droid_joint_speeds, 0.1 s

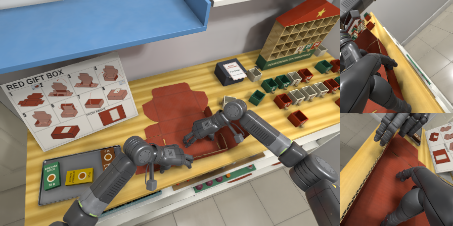R joints 60 27 -56 69 91 -74 -62, 531 -105 15, 2 4 -100, 1 100 4, 96, tips 15 -12 123, 24 106 124, 6 106 125, -10 40 66, -22 39 60. L joints 55 30 -57 97 84 -71 -37, 429 27 54, 1 -7 -100, 0 100 -7, 90, tips 15 6 124, 23 -100 125, 7 -100 125, -10 -40 66, -22 -39 60. Torso joints 315. Base. Camera 188 117 795, 55 -14 -83, -22 -97 2

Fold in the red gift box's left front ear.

[0.00, 0.00, 0.00, 0.01, 0.00, 0.00, 0.00, 0.00, 0.000, 0.000, 0.000, 0.000, 0.000, 0.000, 0.000, 0.000, 0.000, 0.000, 0.000, 0.000, 0.000, 0.000, 0.000, 0.15, -0.21, 0.00, -0.50, 0.36, -0.33, -0.83, 0.06, 0.000, 0.000, 0.000, 0.000, 0.000, 0.000, 0.000, 0.000, 0.000, 0.000, 0.000, 0.000, 0.000, 0.000, 0.000, 0.000, 0.000, 0.000, 0.00]
